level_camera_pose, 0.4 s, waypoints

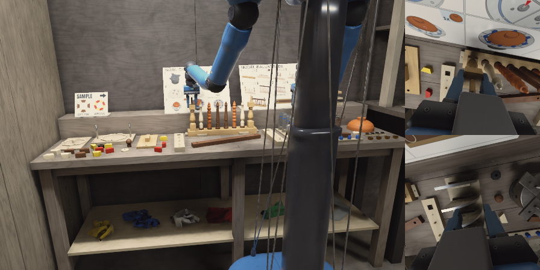R 568 297 1672, -1 98 18, 100 0 10, 47. L -71 289 1676, -1 99 12, 100 0 10, 35. Base. Camera 478, -1 27 96, 100 3 0
R642574668499598518600500510047 L482572669499599512600500510035 B500500500

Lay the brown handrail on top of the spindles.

L482572669501599511599498510047 B500499500
